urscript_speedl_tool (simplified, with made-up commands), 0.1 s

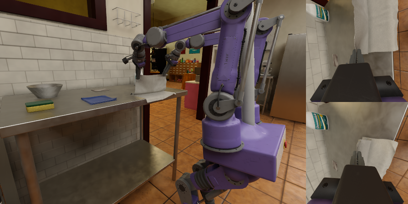R 82 65 1094, -41 81 42, 57 58 -58, 2. L -95 75 926, -11 75 65, 57 58 -58, 2. Camera 1102, 0 25 97, 100 -2 0

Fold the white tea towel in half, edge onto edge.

right: speedl(in_tool([0.003, -0.156, 0.051, -0.44, 0.00, 0.00]), a=5)
right: rq_move(255)
left: speedl(in_tool([-0.008, -0.145, 0.037, -0.41, -0.01, -0.16]), a=5)
left: rq_move(255)
